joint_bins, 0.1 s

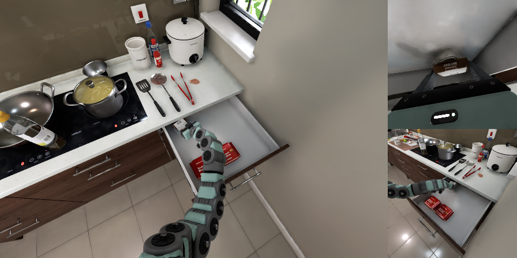R joints -40 6 18 19 76 -20 123, 591 380 761, 15 77 -61, -98 20 0, 87. Torso joints 268. Base. Camera 271 40 1578, 38 29 -88, 61 -79 0

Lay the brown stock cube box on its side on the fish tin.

128 128 128 128 128 128 128 240 128 128 128 128
